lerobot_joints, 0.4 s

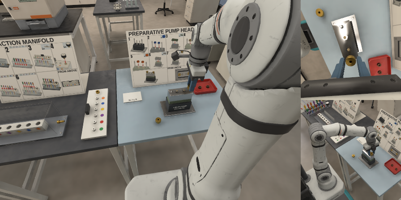R joints 15 3 115 -1 61 84, 450 -105 993, 0 -1 -100, 99 -14 0, 31. Torso joints 393. Camera 2 139 1423, 67 -9 -74, -14 -99 0
{"j1.pos": 14.7, "j2.pos": 3.3, "j3.pos": 115.3, "j4.pos": -0.8, "j5.pos": 61.3, "j6.pos": 83.5, "grip.pos": 28, "t1.pos": 393.3}

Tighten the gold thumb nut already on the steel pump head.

{"j1.pos": 14.9, "j2.pos": 3.3, "j3.pos": 115.3, "j4.pos": -0.5, "j5.pos": 61.2, "j6.pos": 26.3, "grip.pos": 28, "t1.pos": 393.3}
